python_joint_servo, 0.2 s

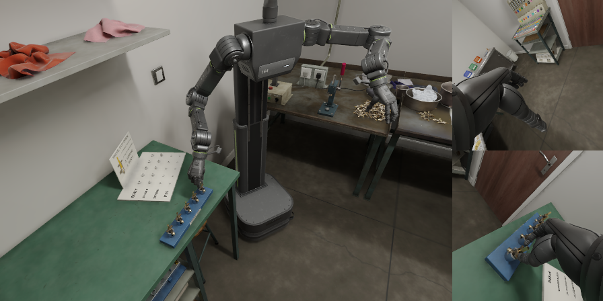R joints -33 24 27 110 10 -53 34, 304 -496 82, 1 -6 -100, 76 -65 5, 9, tips 13 23 105, 13 55 105, 6 36 61, -8 34 53, -19 34 48. L joints 80 61 -87 118 50 -69 64, 524 221 316, 0 0 -100, -100 0 0, 81, tips 13 10 103, 18 -89 104, 3 -90 105, -11 -90 102, -24 -88 86. Torso joints 928. Base. Camera 1047 -675 880, -71 30 -64, 44 90 -6
right.servo_j([-0.577, 0.416, 0.464, 1.926, 0.180, -0.928, 0.589])
right.gripper.move(0.009)
right.move_thumb(0.013, 0.023, 0.105)
right.move_index(0.013, 0.055, 0.105)
right.move_middle(0.006, 0.036, 0.061)
right.move_ring(-0.008, 0.034, 0.053)
right.move_little(-0.019, 0.034, 0.048)
left.servo_j([1.399, 1.056, -1.514, 2.057, 0.880, -1.204, 1.123])
left.gripper.move(0.081)
left.move_thumb(0.013, 0.010, 0.103)
left.move_index(0.018, -0.089, 0.104)
left.move_middle(0.003, -0.090, 0.105)
left.move_ring(-0.011, -0.090, 0.102)
left.move_little(-0.024, -0.088, 0.086)
torso.move(0.928)
base.move(0.000, 0.000, 0.000)

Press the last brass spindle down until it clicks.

right.servo_j([-0.582, 0.420, 0.471, 1.940, 0.187, -0.940, 0.589])
right.move_thumb(0.013, 0.023, 0.104)
right.move_middle(0.006, 0.037, 0.062)
right.move_ring(-0.008, 0.034, 0.055)
right.move_little(-0.018, 0.034, 0.048)
base.move(0.000, 0.000, 0.001)
